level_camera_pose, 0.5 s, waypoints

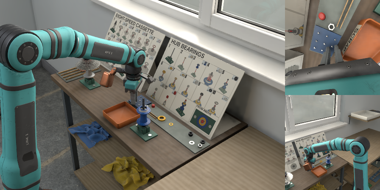R -40 846 1272, 0 100 0, -29 0 -96, 14. Camera 873, 0 54 84, 100 0 0
R490712568500600500471500404014

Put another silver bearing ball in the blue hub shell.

R490712568500600500471500404002
